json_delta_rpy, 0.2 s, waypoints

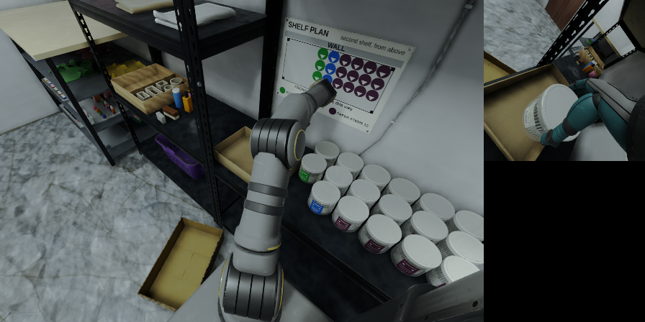R 312 -451 725, -3 0 -100, 99 17 -3, 81, tips 13 -9 102, 18 92 102, 3 89 105. Base. Head -48 47. Camera -7 98 1245, 46 -51 -73, -74 -67 0

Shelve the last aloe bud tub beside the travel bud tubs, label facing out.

{"arm": {"position": {"x": -60.8, "y": 24.3, "z": -2.4}, "rotation": {"roll": 0.0, "pitch": 0.0, "yaw": 21.0}, "grip": 0.90, "thumb": {"thumb_x": -0.1, "thumb_y": 10.9, "thumb_z": 2.0}, "index": {"index_x": -1.1, "index_y": -6.8, "index_z": 1.8}, "middle": {"middle_x": 1.0, "middle_y": -9.9, "middle_z": 1.0}}, "head": {"pan": -0.1, "tilt": 0.0}}
